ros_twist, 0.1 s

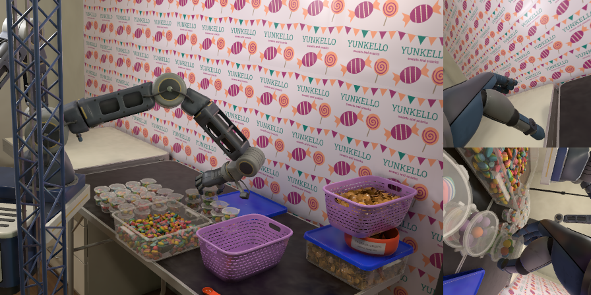R 404 -591 109, 68 12 -72, -17 99 1, 41, tips 15 12 105, 18 66 106, 3 66 105, -10 78 102. L 719 -58 197, 44 -49 -75, -82 11 -56, 81, tips 13 11 103, 18 -89 104, 3 -89 105, -11 -90 102. Camera -1113 -718 688, 96 6 -27, 8 -99 7

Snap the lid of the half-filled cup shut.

right_twist: {linear: {x: 0.005, y: 0.003, z: -0.023}, angular: {x: 0.00, y: 0.00, z: 0.00}}
right_gripper: {position: 0.026}
right_thumb: {thumb_x: 0.000, thumb_y: 0.000, thumb_z: 0.000}
right_index: {index_x: 0.000, index_y: 0.000, index_z: 0.000}
right_middle: {middle_x: 0.000, middle_y: 0.000, middle_z: 0.000}
right_ring: {ring_x: 0.000, ring_y: 0.000, ring_z: 0.000}
left_twist: {linear: {x: 0.000, y: 0.000, z: 0.000}, angular: {x: 0.00, y: 0.00, z: 0.00}}
left_gripper: {position: 0.081}
left_thumb: {thumb_x: 0.000, thumb_y: 0.000, thumb_z: 0.000}
left_index: {index_x: 0.000, index_y: 0.000, index_z: 0.000}
left_middle: {middle_x: 0.000, middle_y: 0.000, middle_z: 0.000}
left_ring: {ring_x: 0.000, ring_y: 0.000, ring_z: 0.000}
